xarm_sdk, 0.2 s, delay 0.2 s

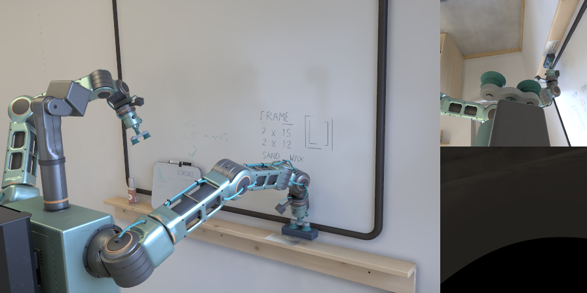R 770 -310 1023, 23 6 -97, 3 -100 -6, 0. L 493 156 1340, 19 -37 -91, 93 -24 29, 40. Camera -584 -1061 1592, 77 62 -17, 62 -78 -4
right.set_servo_cartesian([769.7, -309.7, 1022.8, -176.6, -13.3, 1.1])
right.set_gripper_position(0)
left.set_servo_cartesian([492.8, 155.9, 1340.1, 162.2, 17.3, 70.3])
left.set_gripper_position(850)

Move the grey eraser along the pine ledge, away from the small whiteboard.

right.set_servo_cartesian([776.3, -379.8, 1009.6, -176.7, -13.9, 0.7])
left.set_servo_cartesian([492.6, 155.8, 1340.1, 162.3, 17.3, 70.4])
